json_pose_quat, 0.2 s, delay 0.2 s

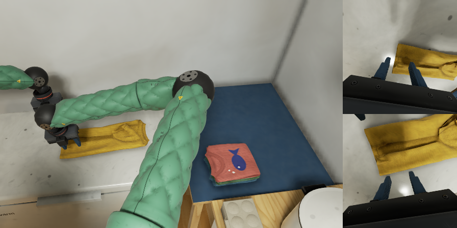R 692 20 92, 17 -8 -98, 16 -98 11, 46. L 815 108 106, -14 -12 -98, 16 -98 10, 47. Camera 49 -334 945, 69 -5 -73, -4 -100 3
{"right": {"position": [0.692, 0.020, 0.092], "rotation": [0.047, 0.992, 0.085, 0.081], "gripper": 0.046}, "left": {"position": [0.815, 0.108, 0.106], "rotation": [0.057, 0.992, 0.078, -0.077], "gripper": 0.047}}

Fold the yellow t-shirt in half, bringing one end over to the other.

{"right": {"position": [0.700, 0.079, 0.074], "rotation": [0.047, 0.992, 0.085, 0.080]}, "left": {"position": [0.816, 0.108, 0.076]}}
